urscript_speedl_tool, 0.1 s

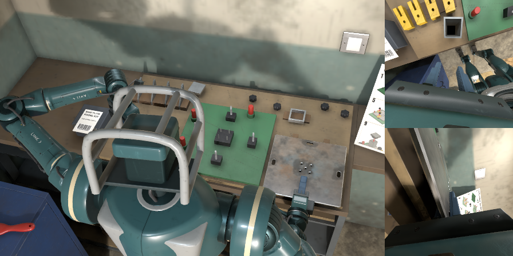R 258 1237 803, 30 0 95, 0 -100 0, 6. L -302 1058 926, 0 100 0, 67 0 -75, 38. Base. Camera 1280, -7 76 65, 100 9 0

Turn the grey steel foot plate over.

speedl(in_tool([0.000, 0.048, 0.000, -0.20, 0.00, 0.02]), a=5) # right
rq_move(255) # right
speedl(in_tool([0.000, 0.000, 0.000, 0.00, 0.00, 0.00]), a=5) # left
rq_move(166) # left
set_base([0.000, 0.000, 0.00])
